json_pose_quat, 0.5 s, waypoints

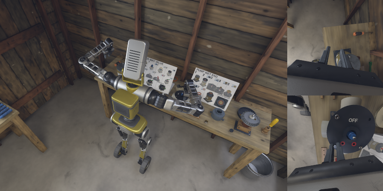R 440 -313 113, 1 1 -100, 95 31 1, 9. L 380 531 313, 12 36 -93, 95 -32 0, 32. Base. Camera -701 -493 1352, 58 32 -75, 50 -86 2
{"right": {"position": [0.440, -0.313, 0.113], "rotation": [0.000, 0.589, 0.808, 0.004], "gripper": 0.009}, "left": {"position": [0.380, 0.531, 0.313], "rotation": [0.112, -0.797, -0.573, -0.155], "gripper": 0.032}, "base": [0.000, 0.000, 0.000]}

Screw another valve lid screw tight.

{"right": {"position": [0.439, -0.315, 0.112], "rotation": [-0.002, 0.922, 0.388, 0.004], "gripper": 0.000}}
